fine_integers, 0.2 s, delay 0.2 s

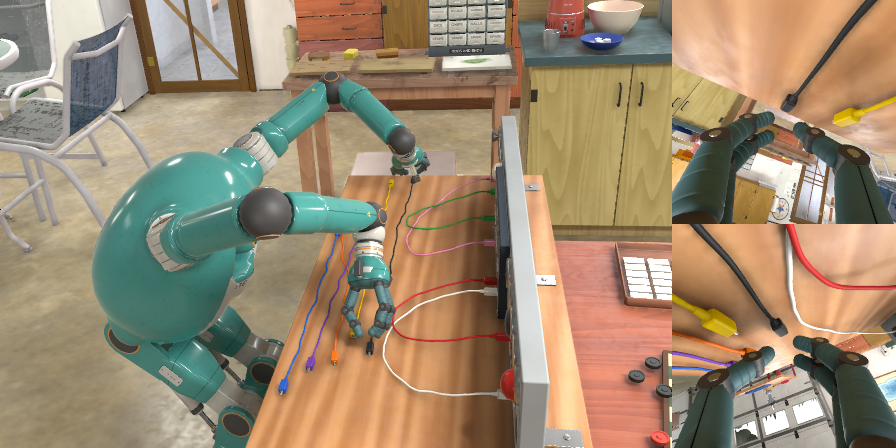R 515 -288 865, 9 -72 -69, 94 -17 30, 20, tips 0 -19 145, 12 18 146, -12 18 147. L 484 486 866, -3 74 -68, -91 -29 -28, 20, tips 0 19 145, 12 -18 147, -12 -18 146. Base. Camera 800 -1381 1717, -25 84 -47, 97 24 -8
51484,-28831,86546,19223,14119,-5028,1975,0,-1890,14531,1151,1799,14649,-1151,1791,14659,48436,48646,86603,-20145,12950,5991,1981,0,1881,14542,1152,-1832,14678,-1151,-1788,14646,0,0,0

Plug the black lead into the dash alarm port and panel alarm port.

51506,-28760,84046,19292,14043,-5081,1989,0,-1883,14530,1152,1788,14654,-1151,1724,14599,48505,48834,84129,-20270,12900,6111,1939,0,1836,14490,1152,-1852,14678,-1152,-1821,14656,13,2,-2
